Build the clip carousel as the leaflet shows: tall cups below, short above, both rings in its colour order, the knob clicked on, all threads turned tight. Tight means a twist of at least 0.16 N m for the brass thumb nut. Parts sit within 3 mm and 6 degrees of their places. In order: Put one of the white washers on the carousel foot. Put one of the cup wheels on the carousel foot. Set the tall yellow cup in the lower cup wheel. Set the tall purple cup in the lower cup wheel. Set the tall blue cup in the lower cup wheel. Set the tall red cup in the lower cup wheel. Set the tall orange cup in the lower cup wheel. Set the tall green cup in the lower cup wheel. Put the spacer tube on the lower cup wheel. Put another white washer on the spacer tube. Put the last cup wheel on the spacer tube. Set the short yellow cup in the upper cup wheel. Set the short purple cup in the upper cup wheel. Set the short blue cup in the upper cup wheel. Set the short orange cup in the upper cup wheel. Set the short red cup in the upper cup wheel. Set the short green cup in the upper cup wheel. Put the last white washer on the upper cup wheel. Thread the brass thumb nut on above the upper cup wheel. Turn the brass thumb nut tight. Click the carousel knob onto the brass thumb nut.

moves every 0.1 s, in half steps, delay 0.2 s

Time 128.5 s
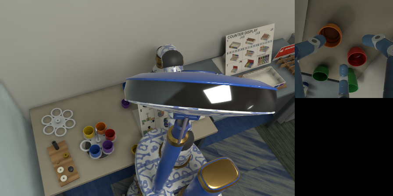C555 R539800495500600499476501597070t500457646i537521646m463521647e541686430

B510497500
hold
hold
hold
hold
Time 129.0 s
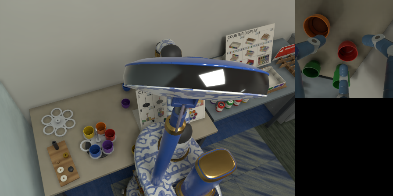C555 R538799502500600499476501597070t500457646i537521646m463521647e539686438

hold
R510482508500498500500
R523466519500496500500
R544456536500494500500
R562456551500490500500
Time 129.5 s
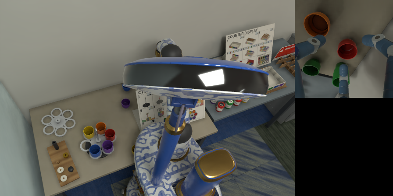C555 R539797503500600499475501597070t500457646i537521646m463521647e540686438

R577474563500486500500
R581496567500484500500
R577522567500486500500
R565540559500490500500
R546544544502492500500
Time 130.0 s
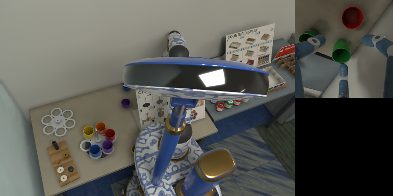C555 R557791518500600499465501593070t500457646i537521646m463521647e550692444

R527538527
R513522511
hold
hold
hold
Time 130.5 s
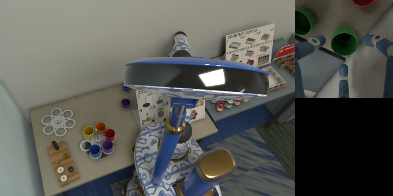C555 R566800526499600499460501592070t500457646i537521646m463521647e556707452

hold
hold
R498500500
hold
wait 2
R500516500500498500500t500505500i496498500m505498500
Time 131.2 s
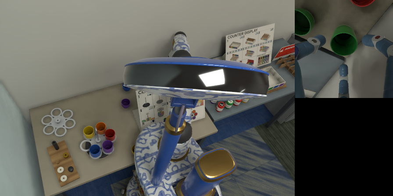C555 R565800526500600500460500592070t500457646i537521646m463521647e556706451

R500532500
R500538500500498500500t500505500i496498500m505498500
R500530500t500505500i496498500m504497500
R500518500t500505500i496498500m504497500
Rt500505500i496498500m504497500
